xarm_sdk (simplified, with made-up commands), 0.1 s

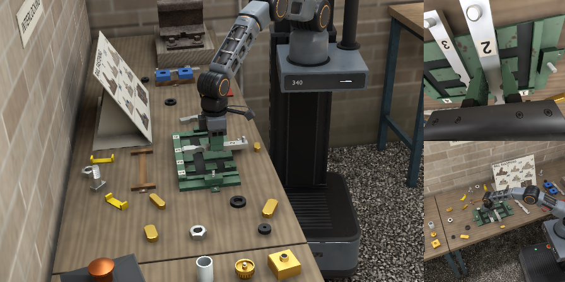R 565 -322 79, -1 0 -100, 98 18 -1, 24. Base. Camera 1962 -240 874, -87 -6 -49, -4 100 -4
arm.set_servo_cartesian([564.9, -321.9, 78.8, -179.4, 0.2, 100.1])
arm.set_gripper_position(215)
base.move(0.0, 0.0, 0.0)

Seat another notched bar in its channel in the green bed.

arm.set_servo_cartesian([563.7, -321.4, 60.9, -180.0, 0.0, 100.1])
arm.set_gripper_position(0)
